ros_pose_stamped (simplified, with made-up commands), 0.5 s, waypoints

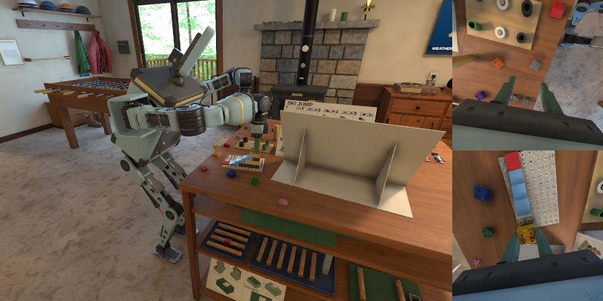R 581 -56 106, 1 1 -100, -17 98 1, 30. L 396 290 148, 0 0 -100, -100 -2 0, 50. Base. Camera 828 -972 540, -36 83 -43, 92 40 0
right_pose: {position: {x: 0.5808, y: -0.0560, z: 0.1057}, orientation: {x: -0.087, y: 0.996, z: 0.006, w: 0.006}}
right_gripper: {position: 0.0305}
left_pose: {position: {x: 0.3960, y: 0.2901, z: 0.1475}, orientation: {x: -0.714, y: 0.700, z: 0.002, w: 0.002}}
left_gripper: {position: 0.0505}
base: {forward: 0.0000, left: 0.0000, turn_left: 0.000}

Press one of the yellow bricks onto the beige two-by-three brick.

right_pose: {position: {x: 0.5780, y: -0.0526, z: 0.1016}, orientation: {x: -0.086, y: 0.996, z: 0.005, w: 0.003}}
right_gripper: {position: 0.0000}
left_pose: {position: {x: 0.3963, y: 0.2899, z: 0.1474}, orientation: {x: -0.714, y: 0.700, z: 0.002, w: 0.002}}
base: {forward: -0.0002, left: -0.0001, turn_left: 0.000}
